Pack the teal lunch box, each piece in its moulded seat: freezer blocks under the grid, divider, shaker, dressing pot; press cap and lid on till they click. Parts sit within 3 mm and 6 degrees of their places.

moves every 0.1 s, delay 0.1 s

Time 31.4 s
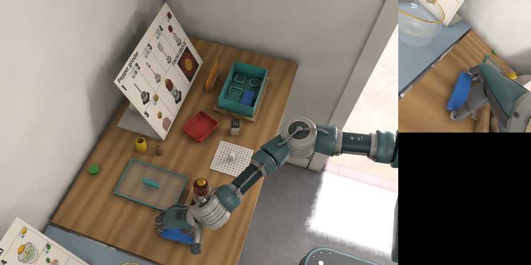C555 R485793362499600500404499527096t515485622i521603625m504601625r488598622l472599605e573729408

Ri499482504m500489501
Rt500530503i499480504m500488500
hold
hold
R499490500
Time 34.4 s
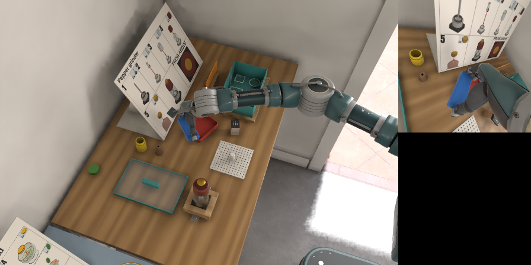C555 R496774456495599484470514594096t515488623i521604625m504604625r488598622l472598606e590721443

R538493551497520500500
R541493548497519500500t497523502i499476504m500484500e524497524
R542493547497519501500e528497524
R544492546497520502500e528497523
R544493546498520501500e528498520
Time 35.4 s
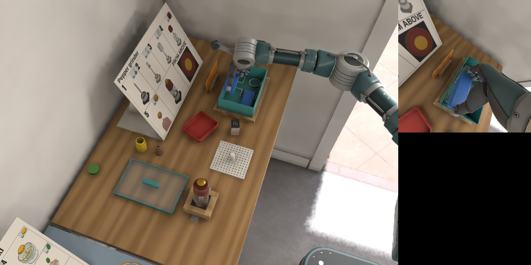C555 R533769500479596483530523593096t515488623i521604625m505603625r488598622l472598606e617719464

R504499503
R501499499500500500500
hold
hold
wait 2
R502503496501500500500t499521502i499475504
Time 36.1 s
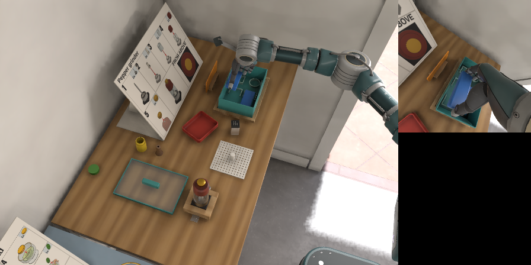C555 R534769501479596483531523592096t515488623i521604625m505603625r488598622l472598606e618719464

R504508493501500501500
R504516494501500501500
R502521498
R501525499
R501525499
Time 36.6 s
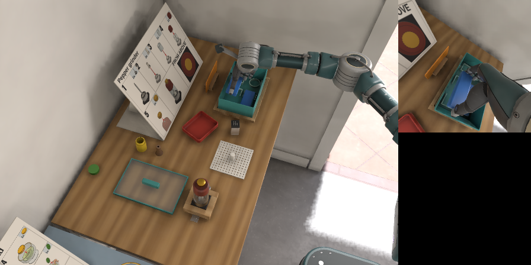C555 R535778500478596484531522593096t515488623i521604625m505603625r488598622l472598606e620723464

R501520499
R501514498
R500509495
R499506493
R499506495
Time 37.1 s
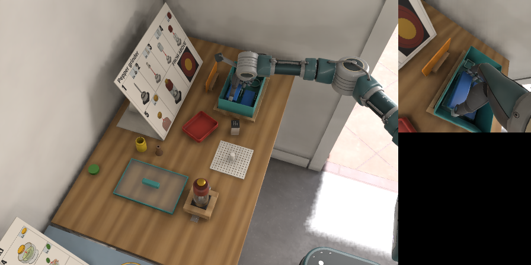C555 R535785499478596484530522593096t515488623i521604625m505603625r488598622l472598606e620726464

R500507497
R501505498
R502501498
R504500498i500474504m500483501e501497501
R505500498500500499500
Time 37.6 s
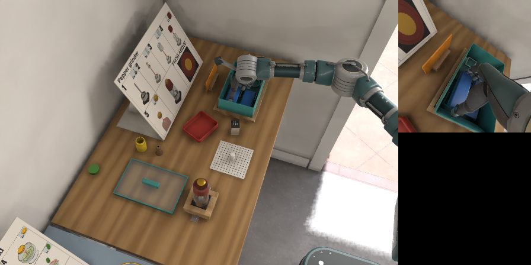C555 R535787498478596484530522593096t515488623i521604625m505603625r488598622l472598606e620727464

R502501499500500495500
R499502500500500491500
R496504500499500489500
R497504500499501489500
R498502499
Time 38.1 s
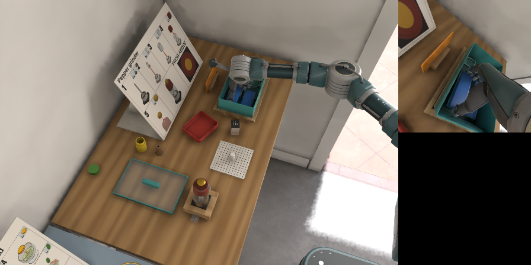C555 R535789499493598484534518592096t515488623i522604625m505603625r488598622l472598606e610726459

R498501500500500498500
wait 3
R501500498
hold
hold
R501500499t499510502i499487503m500492501
